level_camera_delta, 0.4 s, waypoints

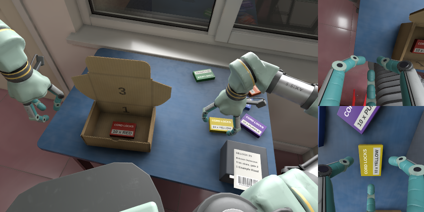R 233 577 358, 0 100 0, -59 0 -81, 84, tips 0 -50 146, 44 25 146, -43 25 147. L -322 484 328, -1 100 -1, 86 1 50, 29, tips 0 23 147, 19 -11 147, -20 -11 146. Base. Camera 620, 2 81 58, 100 -2 0

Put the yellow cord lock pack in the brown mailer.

R499526500500498500501t500500500i500500500m500500500 L500500500500500500499t500499500i500500500m500500500 B500500500
